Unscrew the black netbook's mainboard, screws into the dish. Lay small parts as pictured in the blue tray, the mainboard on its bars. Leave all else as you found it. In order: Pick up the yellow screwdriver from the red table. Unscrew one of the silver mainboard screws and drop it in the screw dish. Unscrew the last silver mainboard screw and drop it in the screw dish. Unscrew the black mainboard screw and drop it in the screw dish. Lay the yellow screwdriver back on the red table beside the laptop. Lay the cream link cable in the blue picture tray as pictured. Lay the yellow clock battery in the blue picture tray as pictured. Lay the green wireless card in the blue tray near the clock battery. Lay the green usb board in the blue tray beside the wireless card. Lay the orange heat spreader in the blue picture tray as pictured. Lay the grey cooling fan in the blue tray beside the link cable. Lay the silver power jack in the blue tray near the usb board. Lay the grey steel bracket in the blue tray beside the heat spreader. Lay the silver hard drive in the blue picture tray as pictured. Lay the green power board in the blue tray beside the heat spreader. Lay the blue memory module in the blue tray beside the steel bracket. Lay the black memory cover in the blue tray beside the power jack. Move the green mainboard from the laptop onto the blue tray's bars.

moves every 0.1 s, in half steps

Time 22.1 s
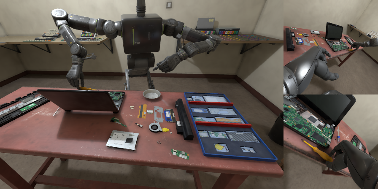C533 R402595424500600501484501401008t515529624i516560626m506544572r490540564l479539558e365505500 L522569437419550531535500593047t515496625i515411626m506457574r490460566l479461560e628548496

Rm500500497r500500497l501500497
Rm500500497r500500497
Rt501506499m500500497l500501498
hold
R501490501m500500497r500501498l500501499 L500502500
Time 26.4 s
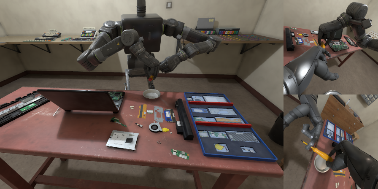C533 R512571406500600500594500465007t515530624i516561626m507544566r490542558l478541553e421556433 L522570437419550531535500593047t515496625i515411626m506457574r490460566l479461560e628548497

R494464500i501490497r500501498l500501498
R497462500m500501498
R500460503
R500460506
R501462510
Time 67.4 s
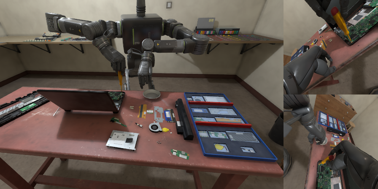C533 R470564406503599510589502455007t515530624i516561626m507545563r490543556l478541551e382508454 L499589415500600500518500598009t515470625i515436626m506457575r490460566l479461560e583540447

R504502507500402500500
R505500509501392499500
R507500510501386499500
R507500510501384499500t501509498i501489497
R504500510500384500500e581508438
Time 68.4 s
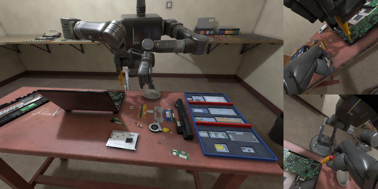C533 R470564409490600499508502600008t516530624i515560626m507545563r490543556l478541551e414514429 L499589415500600500518500598009t515470625i515436626m506457575r490460566l479461560e583540448

R494500505499388501500e565424491
R496500504500416503500e547436500
R497500503501458501500
R499500501
hold
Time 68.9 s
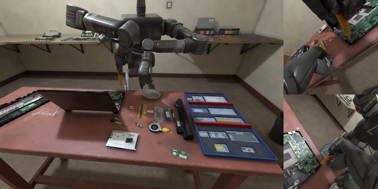C533 R469564410491599495462502592008t516530624i515560626m507545563r490543556l478541551e423503429 L499589415500600500518500598009t515470625i515436626m506457575r490460566l479461560e583540448

hold
hold
hold
hold
hold
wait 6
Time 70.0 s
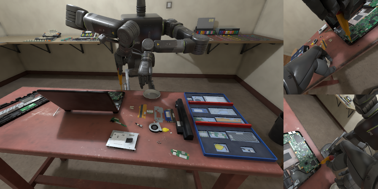C533 R469564410491599495462501592008t516530624i515560626m507545563r490543556l478541551e423503429 L499589415500600500518500598009t515470625i515436626m506457575r490460566l479461560e583540448

Rt500509498
hold
hold
R500496503e504488502
R500490503500504500500e506482503
R504488502499536501500e500480506
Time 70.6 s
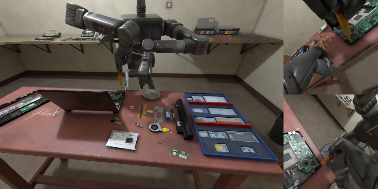C533 R469564410491599495462501593008t515529624i515560626m507545563r490543556l478541551e423501429 L499589415500600500518500598009t515470625i515436626m506457575r490460566l479461560e583541447

R508490500499578501500e480494508
R507496499500606500500
R504498496501614499500
R503498494501616499500
R503498494500616500500
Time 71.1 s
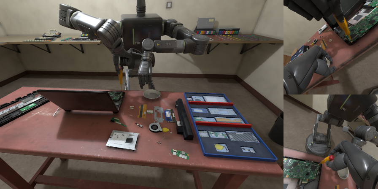C533 R470563409490599504544501590008t515529625i515560626m507545563r490543556l478541551e412502433 L499589415500600500518500598009t515470625i515436626m506457575r490460566l479461560e583540448

R503498494500614500500
R502496496499614499500
R499496496499614499500
R496496496499612499500
R497496497499608499500e437484564
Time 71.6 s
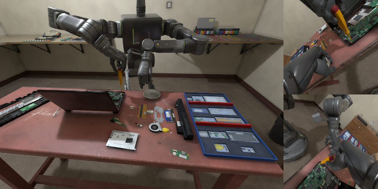C533 R470563407497599510599502511008t515529625i515560626m507545563r490543556l478541551e391503446 L499589415500600500518500598009t515470625i515436626m506457575r490460566l479461560e583540448

R499496499499602499500
R499496499499592499500e474456549
R497498500500580497500
R499496501499568499500
R499496501500564500500e505464517
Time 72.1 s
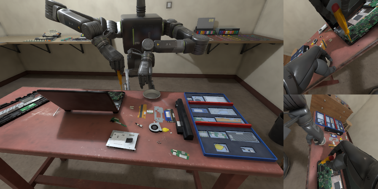C533 R469563406507599508579500439008t515529625i515560626m507545563r490543556l478541551e384493458 L499589415500600500518500598009t515470625i515436626m506457575r490460566l479461560e583540448

R498498504501566501500e501486507
R497500503501568501500e499508496
R497498503500568500500e499522487
R497496503497576500500e504530475
R497496503497590500500e524528456
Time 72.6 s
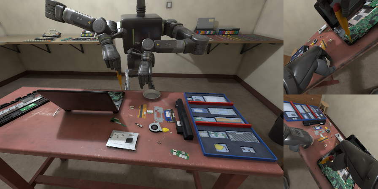C533 R468563407510599504531501405008t515529625i515560626m507545563r490543556l478541551e384495457 L499589415500600500518500598009t515470625i515436626m506457575r490460566l479461560e583540447

R498496504497602500500
R500498506500608500500
R501498507500614500500
R501498507500616503500e615462436
R503498509500616503500e621462447
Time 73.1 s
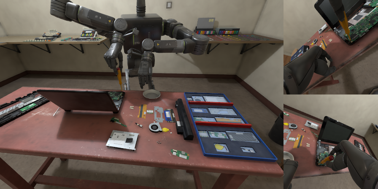C533 R468563407509599493441500419008t515529625i515560626m507545563r490543556l478541551e404491441 L499589415500600500518500598009t515470625i515436626m506457575r490460566l479461560e583540448

R504496510500616503500e609472458
R504496510501598501500e586492469
R503498506501558501500
hold
R500498503
